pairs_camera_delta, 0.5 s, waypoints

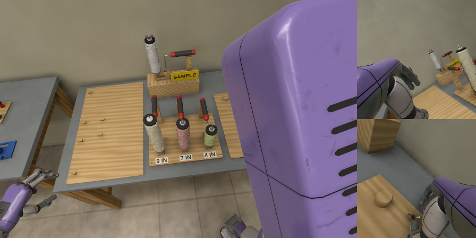R 339 -148 1067, 5 54 84, -31 -79 53, 20, tips 17 23 106, 17 71 107, 6 44 74, -10 40 65. L -374 201 552, 26 -3 96, -3 100 4, 51, tips 15 -14 124, 24 -80 125, 6 -79 125, -10 -40 66. Base. Camera 861, -6 -54 -84

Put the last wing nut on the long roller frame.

R: position x=+3 y=+10 z=+14 grip=-8 thumb thumb_x=+1 thumb_y=+5 thumb_z=+0 index index_x=+0 index_y=-7 index_z=+0 middle middle_x=+0 middle_y=+0 middle_z=+0 ring ring_x=+0 ring_y=+0 ring_z=+0 | L: position x=+0 y=+0 z=+0 thumb thumb_x=+0 thumb_y=+0 thumb_z=+0 ring ring_x=+0 ring_y=+0 ring_z=+0 | base forward=+0 left=+0 turn_left=+0.0
